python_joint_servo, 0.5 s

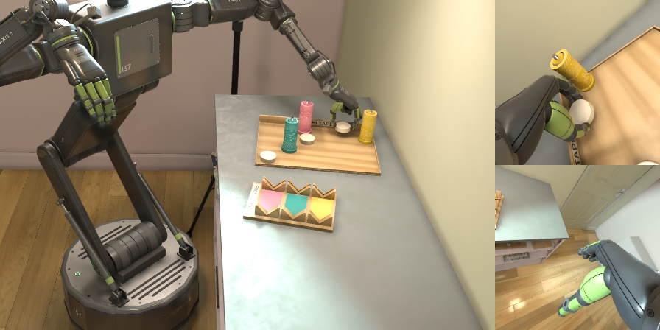R joints 116 81 -71 117 92 -98 36, 375 -359 412, 0 0 -100, 100 0 0, 96, tips 15 -12 123, 21 106 124, 4 106 125, -13 107 122, -28 104 102. L joints 92 72 -121 84 53 -44 76, 502 547 48, 0 0 -100, -77 -64 0, 44, tips 15 -16 124, 24 -74 125, 6 -76 126, -9 -41 58, -21 -40 52. Torso joints 410. Base. Camera 1393 -1064 1081, -52 65 -56, 75 65 5
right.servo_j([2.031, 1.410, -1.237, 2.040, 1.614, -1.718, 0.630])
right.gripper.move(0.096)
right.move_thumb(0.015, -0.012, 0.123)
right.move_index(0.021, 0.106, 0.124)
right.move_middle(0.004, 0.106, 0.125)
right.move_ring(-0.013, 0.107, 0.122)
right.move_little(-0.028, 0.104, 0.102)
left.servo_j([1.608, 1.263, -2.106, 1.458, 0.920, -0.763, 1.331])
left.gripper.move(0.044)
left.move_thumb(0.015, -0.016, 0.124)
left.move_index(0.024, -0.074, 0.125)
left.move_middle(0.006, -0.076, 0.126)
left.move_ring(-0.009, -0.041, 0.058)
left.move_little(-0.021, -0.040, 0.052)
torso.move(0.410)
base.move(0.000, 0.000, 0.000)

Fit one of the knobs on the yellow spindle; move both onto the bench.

left.servo_j([1.803, 1.245, -2.070, 1.453, 1.028, -1.063, 1.347])
left.gripper.move(0.029)
left.move_thumb(0.017, -0.046, 0.116)
left.move_index(0.022, -0.061, 0.123)
left.move_middle(0.006, -0.059, 0.121)
left.move_ring(-0.010, -0.042, 0.057)
left.move_little(-0.021, -0.041, 0.052)
